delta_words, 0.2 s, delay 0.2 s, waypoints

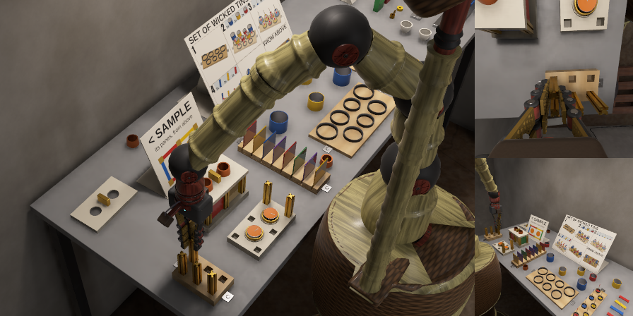R -75 1290 913, 1 100 0, 80 0 -60, 15. Base. Camera 1398, 2 74 68, 100 -2 0

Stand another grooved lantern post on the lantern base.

R right 23 up 58 away 12 tipaway 0 close 8 B500501500
